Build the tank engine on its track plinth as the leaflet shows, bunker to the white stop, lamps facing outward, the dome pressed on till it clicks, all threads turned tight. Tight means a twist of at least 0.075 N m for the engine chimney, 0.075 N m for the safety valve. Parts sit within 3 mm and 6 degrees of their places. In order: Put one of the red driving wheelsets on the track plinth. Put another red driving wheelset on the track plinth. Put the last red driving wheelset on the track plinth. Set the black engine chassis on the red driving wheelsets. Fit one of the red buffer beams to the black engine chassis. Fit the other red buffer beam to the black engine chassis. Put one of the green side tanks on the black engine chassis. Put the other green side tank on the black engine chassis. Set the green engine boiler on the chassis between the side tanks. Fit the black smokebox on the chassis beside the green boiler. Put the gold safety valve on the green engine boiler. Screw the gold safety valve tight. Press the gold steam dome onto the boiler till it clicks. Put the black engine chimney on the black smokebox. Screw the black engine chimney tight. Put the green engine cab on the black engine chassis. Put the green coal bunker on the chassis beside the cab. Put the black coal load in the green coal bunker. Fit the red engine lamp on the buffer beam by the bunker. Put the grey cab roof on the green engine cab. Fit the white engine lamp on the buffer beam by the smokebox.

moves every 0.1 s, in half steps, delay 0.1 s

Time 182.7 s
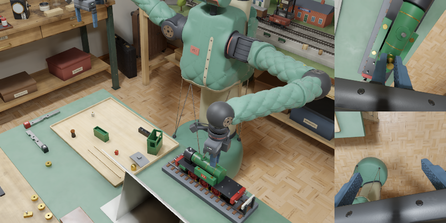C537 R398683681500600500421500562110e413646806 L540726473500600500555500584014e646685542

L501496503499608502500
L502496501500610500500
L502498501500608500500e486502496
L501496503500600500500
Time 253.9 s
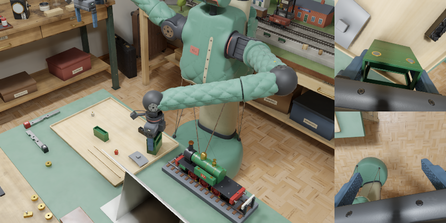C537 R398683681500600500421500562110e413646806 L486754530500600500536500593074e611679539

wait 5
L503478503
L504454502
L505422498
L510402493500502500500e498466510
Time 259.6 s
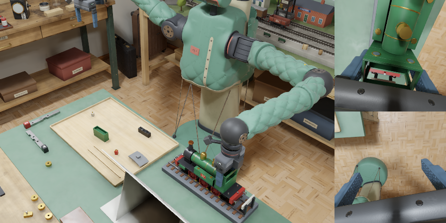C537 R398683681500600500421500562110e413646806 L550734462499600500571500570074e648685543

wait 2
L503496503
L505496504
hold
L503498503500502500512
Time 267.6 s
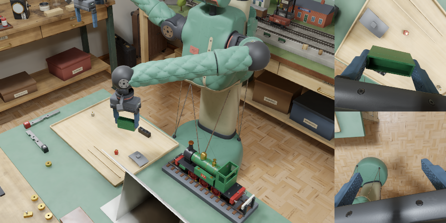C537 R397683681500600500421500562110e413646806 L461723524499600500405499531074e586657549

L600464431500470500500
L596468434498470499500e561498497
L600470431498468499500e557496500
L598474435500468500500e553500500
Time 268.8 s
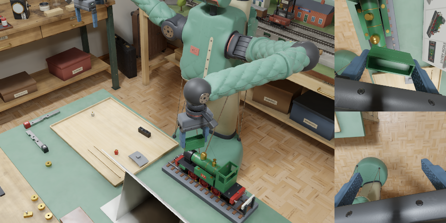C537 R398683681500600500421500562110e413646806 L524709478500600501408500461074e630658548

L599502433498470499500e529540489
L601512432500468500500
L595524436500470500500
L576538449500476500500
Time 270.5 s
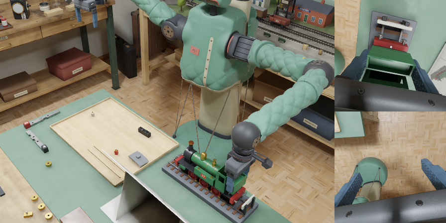C537 R398683681500600500421500562110e413646806 L558732454500600500428500430074e647676545

hold
hold
hold
L500498504
L498502505
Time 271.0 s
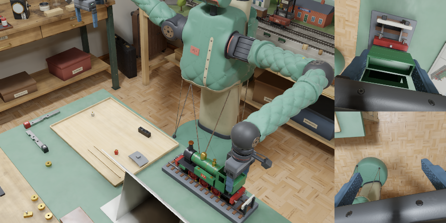C537 R398683681500600500421500562110e413646806 L558732454500600500428500430074e647676545

L497504507
L496504509
L498504510
L499506506
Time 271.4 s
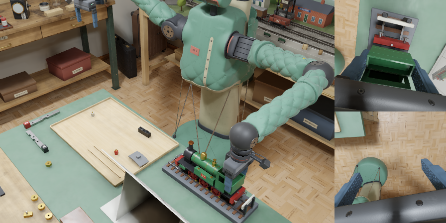C537 R398683681500600500421500562110e413646806 L557734456500600500428500430074e647677545

L500506504
L498508504
L498508504
L501508503
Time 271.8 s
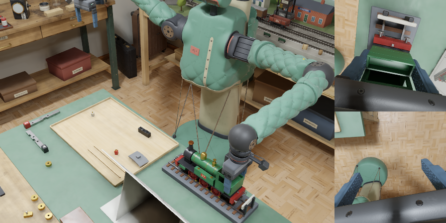C537 R398683681500600500421500562110e413646806 L556736456500600500428500430074e647678545

L501506503
L501506503
L499504502
L501496503
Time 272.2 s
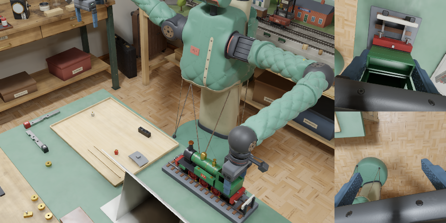C537 R398683681500600500421500562110e413646806 L556738456500600500428500430074e648679545

hold
hold
hold
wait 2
L499496502500498500500
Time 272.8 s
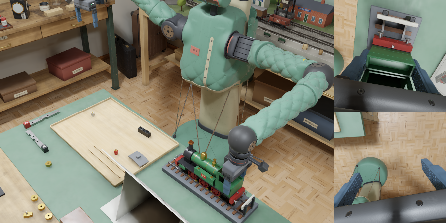C537 R398683681500600500421500562110e413646806 L556738456500600500428500430074e648679545

L499496502500496500500
hold
L502498501500498500512
hold
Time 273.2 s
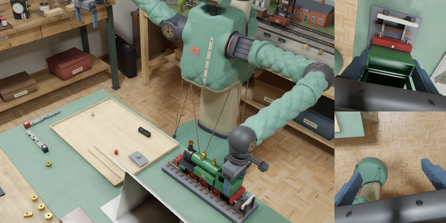C537 R398683681500600500421500562110e413646806 L556738456500600500429500429074e647679545

hold
L501496503
L501492503
L501476503
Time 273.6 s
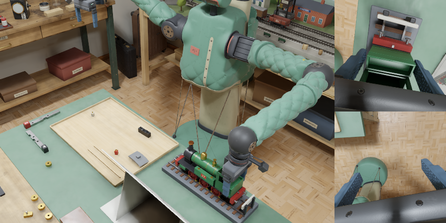C537 R398683681500600500421500562110e413646806 L556738456500600500430500429086e647679545

L500454504
L497424507498502499500
L489404515498506499500
L469408539500516500500
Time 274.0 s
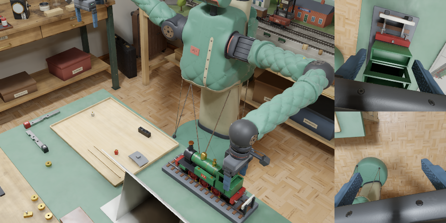C537 R398683681500600500421500562110e413646806 L556729456500600500429500429086e647676545

L449422563500528500500e476466504
L435446580500536500500e475470502
L425470591500540500500e474480499
L418492597502542501500e471490496
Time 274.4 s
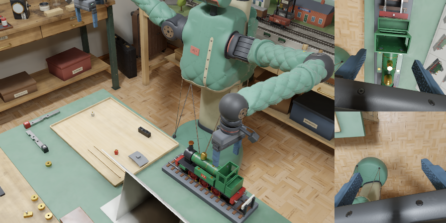C537 R398683681500600500421500562110e413646806 L546713468500600499418500443086e645669547

L421504596502542501500e468496492
L422514594500542500500e465498491
L421520596500542500500e458498490
L421526596502542501500e455502488
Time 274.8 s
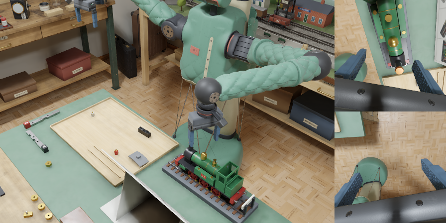C537 R398683681500600500421500562110e413646805 L529713489500600499404500472086e642666547

L422528594502542501500e450502488
L423532592502542501500e444502488
L425536591502540501500e442506487
L425538591502540501500e438506487
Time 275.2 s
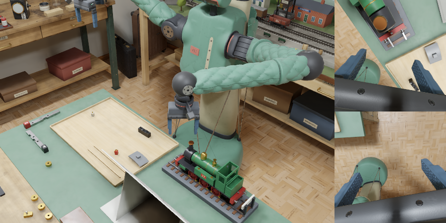C537 R398683681500600500421500562110e413646806 L512720509500600500400500504086e633666545

L425540591500540500500
L428544590500540500500
L429546588501540503500
L430550585501538503500e425514490
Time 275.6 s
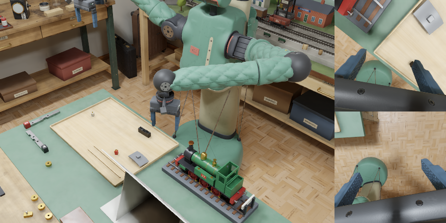C537 R398683681500600500421500562110e413646806 L497728526501600499405501530086e620666543

L430552585502536501500e416514492
L435554580502534501500e417520493
L445552567500530500500e426524495
L463544547499522502500e445522495
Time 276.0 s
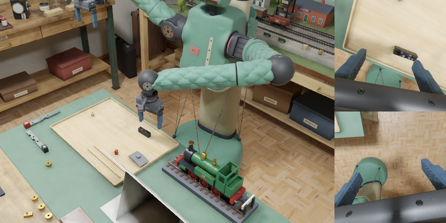C537 R397683681500600500421500562110e413646806 L480741547500600500419500558086e605669542

L480530528501512503500
L494514513502506501500
L501504503500502500500
hold
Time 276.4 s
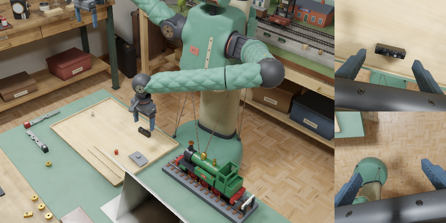C537 R398683681500600500421500562110e413645805 L474749554500600500426500567086e598672541

hold
hold
hold
L504496500
L507496499
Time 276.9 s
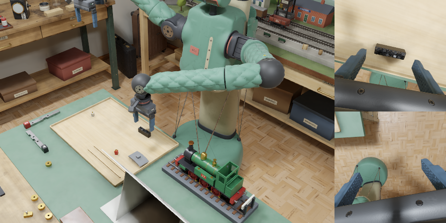C537 R397683681500600500421500562110e413646806 L474749554500600500426500567086e598672541

hold
hold
L502498501
hold
L501508503
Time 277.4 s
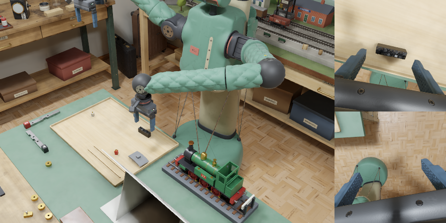C537 R398683681500600500421500562110e413645806 L474749554500600500426500567086e598672541

L500526504
L500538504
L502538501
L504524502499500502460
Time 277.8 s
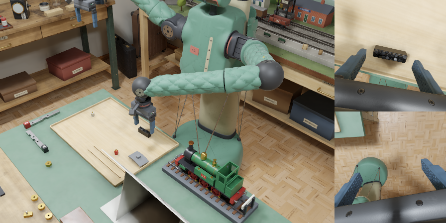C537 R398683681500600500421500562110e413645806 L474754555500600500426500567086e597674540

L504510502499500502460
L504500502500500500460
L503498499500500500460
L503498499500500500490
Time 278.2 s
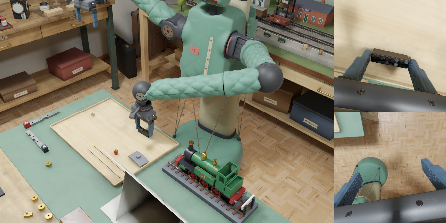C537 R398683681500600500421500562110e413646806 L474758555500600500426500567066e597676540

L503498499500500500490
L502496501500500500490
hold
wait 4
L503478499
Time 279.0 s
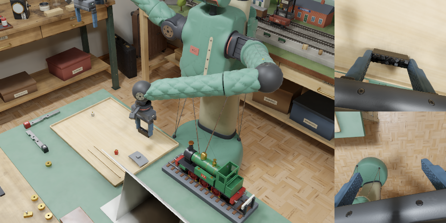C537 R398683681500600500421500562110e413645806 L474758555500600500426500567066e597676540

L505456498
L513430491500496500500e507474508
L523410478500490500500e520468509
L536402459500482500500e535468509
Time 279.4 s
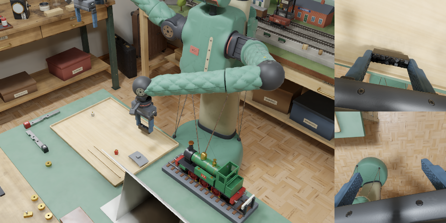C537 R397683681500600500421500562110e413646806 L475750554500600500425500566066e599672541

L549408445502476501500e547472508
L560416431500470500500
L565428426500468500500
L568438423500466500500
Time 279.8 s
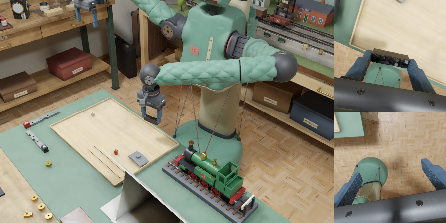C537 R398683681500600500421500562110e413645806 L484730542500600500415500552066e611665543

L573444417500464500500e549492507
L576452416498464499500e545492507
L577454414498462499500e543496507
L577462414501462498500e537502506
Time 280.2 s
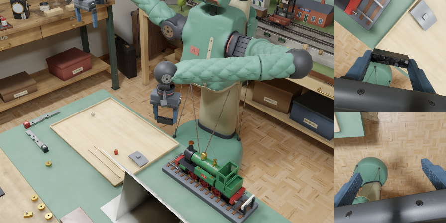C537 R398683681500600500421500562110e413646806 L499718524499600500404499528066e625663545

L577466414500462500500e533504504
L577470412500462500500e531506503
L577474412498462499500e525506503
L581478409498460499500e522510501
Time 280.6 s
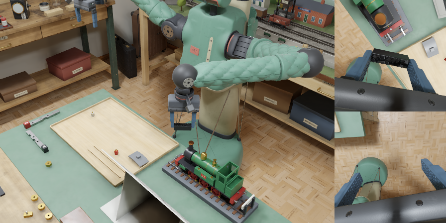C537 R398683681500600500421500562110e413646806 L515711505499600501400499499066e635663547

L581482409500460500500e517508501
L581488409500460500500
L578494410498462499500
L577500412498462499500
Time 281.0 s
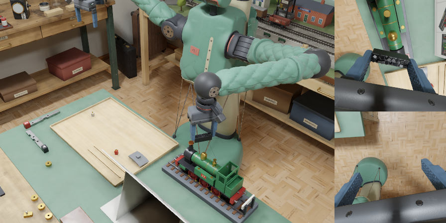C537 R398683681500600500421500562110e413646806 L530708488500600501404500473066e642665548

L577506412498460499500e496512494
L577518412498462499500e493512492
L573530417498464499500e490520489
L557548438498472499500e489526486
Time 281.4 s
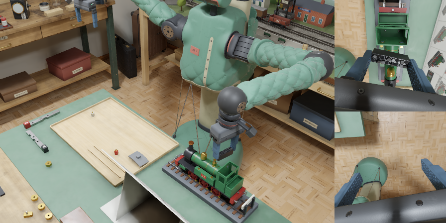C537 R398683681500600500421500562110e413646806 L549710465500600500418500443066e645668547

L540560457498480499500e491528487
L518554480500490500500
L507540494500496500500
L501518503
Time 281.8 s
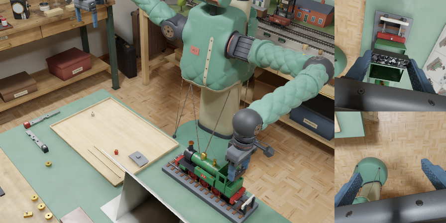C537 R398683681500600500421500562110e413646806 L558722455500600501428500431066e646673546

L500504504
hold
hold
hold
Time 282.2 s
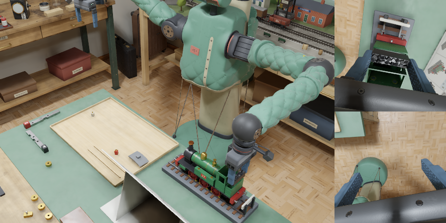C537 R398683681500600500421500562110e413646806 L558725455500600500428500430066e647674546

hold
L498496504
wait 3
L500498504
L499502506
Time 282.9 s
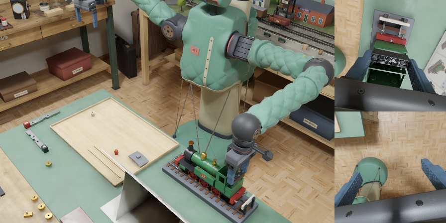C537 R398683681500600500421500562110e413646806 L557724455500600500428500431066e646674545

L498506505
L498508505
L498506505500498500500
L500506504
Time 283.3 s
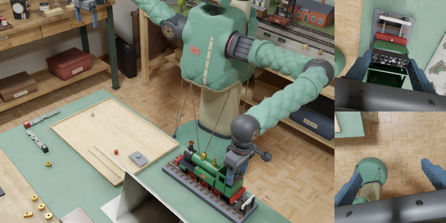C537 R398683681500600500421500562110e413646806 L557726456500600500428500431066e647675545

L501508503
L501508503
L501508503
L501496503
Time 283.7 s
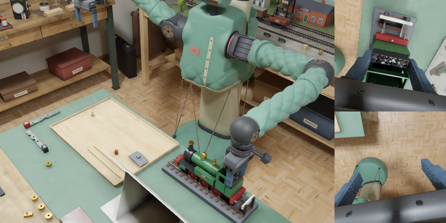C537 R398683681500600500421500562110e413646806 L557728456500600500429500430066e647676545

hold
hold
hold
hold
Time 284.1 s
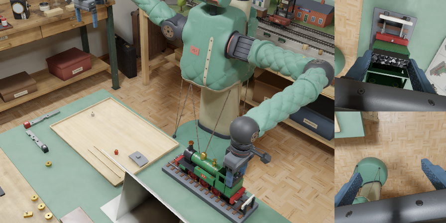C537 R398683681500600500421500562110e413646806 L557728456500600500429500430066e647676545

hold
hold
L499492502
L499490502
L500492504
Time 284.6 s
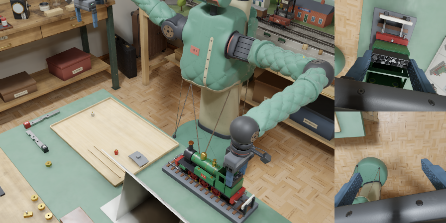C537 R398683681500600500421500562110e413646806 L557728456500600500429500430066e647676545

hold
hold
L501498503
L499504502
L501508503
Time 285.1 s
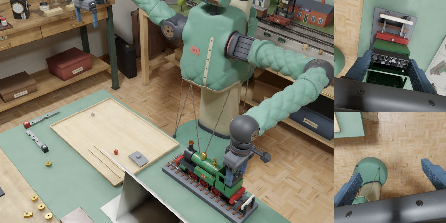C537 R398683681500600500421500562110e413646806 L557728456500600500429500430066e647675545

L501508503
L501496503
hold
hold
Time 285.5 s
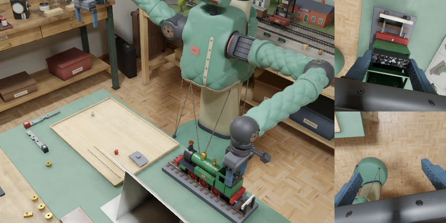C537 R398683681500600500421500562110e413646806 L556728456500600500429500430066e647676545

hold
hold
hold
hold
L502492501
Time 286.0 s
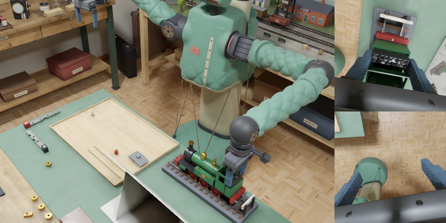C537 R398683681500600500421500562110e413646806 L556728456500600500429500430066e647676545

L502490501
hold
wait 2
L501498503
L501504503
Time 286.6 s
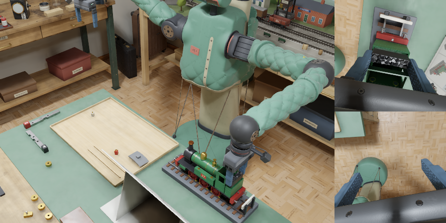C537 R398683681500600500421500562110e413646806 L556727456500600500429500430066e647676545

L501508503
L501508503
L501508503
L501508503
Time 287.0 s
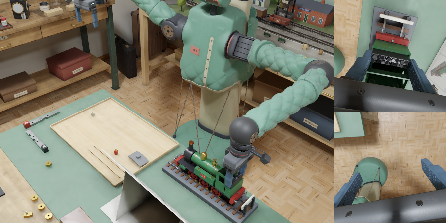C537 R398683681500600500421500562110e413646806 L556729456500600500429500430066e647676545

L501508503
L501506503
L501496503
hold
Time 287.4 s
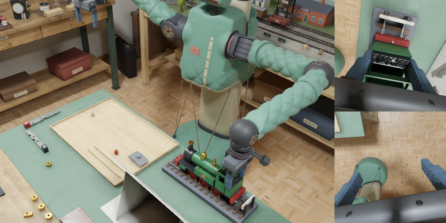C537 R398683681500600500421500562110e413646806 L557731456500600500429500430066e647677545

hold
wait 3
L501496503500500500513
hold
hold
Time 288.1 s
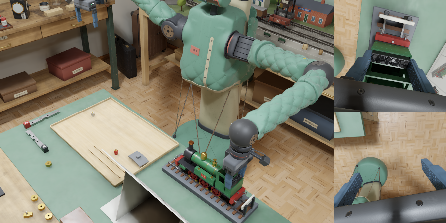C537 R398683681500600500421500562110e413646806 L557731456500600500429500430066e647677545

hold
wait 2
L502478501
L499458502
L495440506498502499500
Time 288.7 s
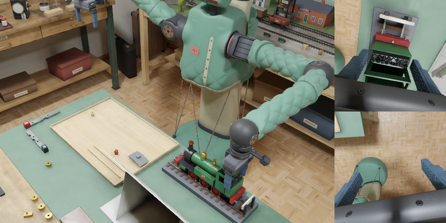C537 R398683681500600500421500562110e413646806 L557730456500600500429500430079e647677545

L486434511498508499500
L465442524500524500500
L441460537500540500500
L422476546500552500500e451484493
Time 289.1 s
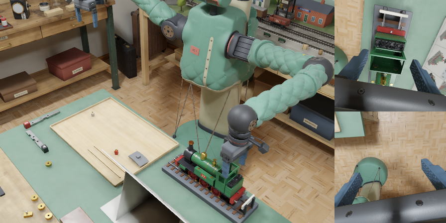C537 R398683681500600500421500562110e413646806 L553718458500600500423500436079e645672546

L412488552500558500460
L412496554500560500460
L413502555500560500460
L415506551500558500460
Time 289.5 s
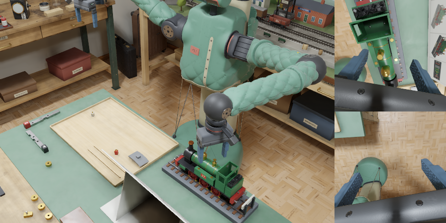C537 R398683681500600500421500562110e413646806 L534715469500600500404500473073e636670544

L414508553500558500478e437500489
L412512554502560501500e434502490
L414514553501560503500e434504490
L412516552499560502500
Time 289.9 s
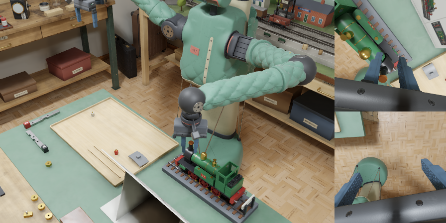C537 R398683681500600500421500562110e413646806 L516717480501600500402501517029e626669543

L415518551500558500500
L415520551500558500500
L414522553500558500500
L415524551500558500500e421516495
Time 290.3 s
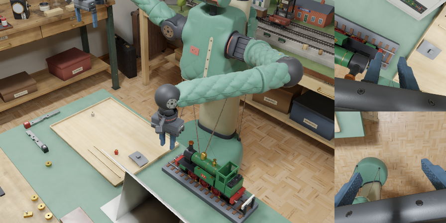C537 R397683681500600500421500562110e413646806 L496722491501600500419501558029e613671541

L416524550501558503500e420514497
L418526550501558503500
L419528551500556500500
L418532550500556500500
